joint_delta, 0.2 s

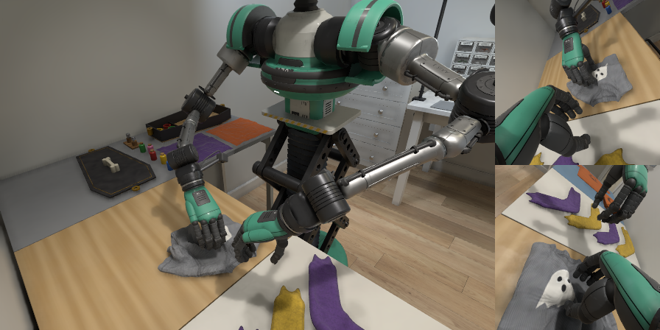R joints 45 19 -62 81 64 -55 -32, 464 60 802, 1 3 -100, 24 97 3, 42, tips 15 19 124, 21 75 125, 4 77 125, -12 75 122, -27 77 109. L joints 60 67 -75 95 112 -49 -61, 467 239 874, 2 -6 -100, -33 94 -7, 36, tips 15 -21 125, 21 -72 125, 4 -72 125, -12 -73 121, -27 -75 110. Torso joints 304. Base. Camera 770 536 1330, -59 -64 -50, -72 70 -5

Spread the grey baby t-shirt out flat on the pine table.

R506498503505477496542502t500498500i500502500m500499500r500502500l500502500 L484523493555479530528499t500500500i500500500m500500500r500500500l500500500 B500500500
